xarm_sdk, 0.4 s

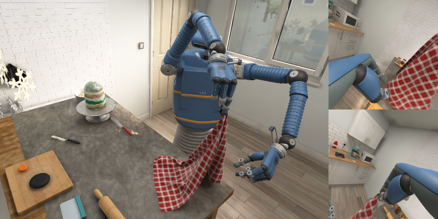R 825 -6 504, 38 0 -93, 93 0 38, 0, tips 27 62 199, 30 86 201, 11 72 101, -19 69 90. L 822 149 139, -9 -86 -50, -100 9 1, 19, tips 27 -43 198, 28 -107 199, 11 -69 120, -18 -65 107. Camera 1649 -242 960, -86 -3 -50, -6 100 5
right.set_servo_cartesian([825.2, -6.3, 503.9, 158.0, -0.1, 89.8])
right.set_gripper_position(0)
right.move_thumb(26.6, 61.6, 199.5)
right.move_index(30.4, 86.0, 201.0)
right.move_middle(11.1, 72.2, 101.1)
right.move_ring(-18.5, 69.3, 90.0)
left.set_servo_cartesian([821.5, 148.9, 139.3, 179.1, -59.8, -94.7])
left.set_gripper_position(106)
left.move_thumb(26.8, -43.0, 197.9)
left.move_index(27.8, -106.8, 199.5)
left.move_middle(11.0, -69.4, 119.7)
left.move_ring(-18.5, -64.7, 106.7)

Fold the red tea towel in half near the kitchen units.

right.set_servo_cartesian([825.0, -6.2, 504.1, 158.0, -0.1, 89.8])
right.move_thumb(28.6, 91.3, 188.3)
right.move_index(34.9, 58.9, 190.4)
right.move_middle(11.2, 71.9, 101.4)
left.set_servo_cartesian([821.5, 148.8, 139.4, 179.1, -59.8, -94.7])
left.set_gripper_position(108)
left.move_thumb(26.8, -42.6, 197.8)
left.move_index(27.5, -106.5, 199.4)
left.move_middle(10.9, -69.6, 120.0)
left.move_ring(-18.4, -64.7, 106.8)
